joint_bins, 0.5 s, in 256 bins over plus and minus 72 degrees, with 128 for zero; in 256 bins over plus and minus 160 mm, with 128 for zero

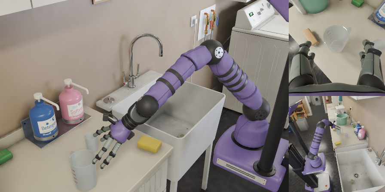R joints -40 36 33 88 -69 32 158, 437 598 1066, 51 50 -70, 70 -72 0, 126, tips 18 -74 147, 18 74 147, -18 74 147, -18 -74 147. Torso joints 531. Camera -198 1158 1793, 52 -68 -51, -80 -60 0

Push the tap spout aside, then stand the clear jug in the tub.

125 145 127 112 122 128 126 255 128 128 128 128 128 128 128 128 128 128 128 128 128
